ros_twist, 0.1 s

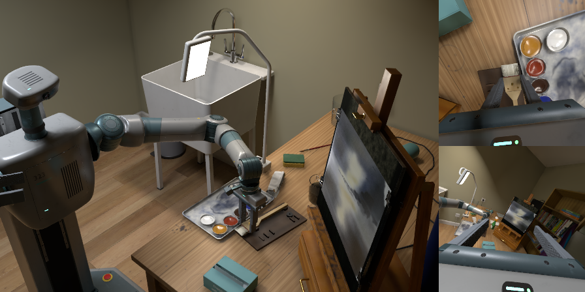R 459 -235 597, 42 91 -7, 87 -38 33, 128. L 541 462 36, 0 0 -100, -98 21 0, 46. Base. Camera 1231 -493 1147, -55 63 -54, 76 65 -1

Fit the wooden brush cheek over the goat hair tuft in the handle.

right_twist: {linear: {x: 0.000, y: 0.000, z: 0.000}, angular: {x: 0.00, y: 0.00, z: 0.00}}
right_gripper: {position: 0.128}
left_twist: {linear: {x: 0.023, y: 0.023, z: 0.000}, angular: {x: 0.02, y: -0.02, z: 0.13}}
left_gripper: {position: 0.039}
cmd_vel: {linear: {x: 0.000, y: 0.000}, angular: {z: 0.00}}
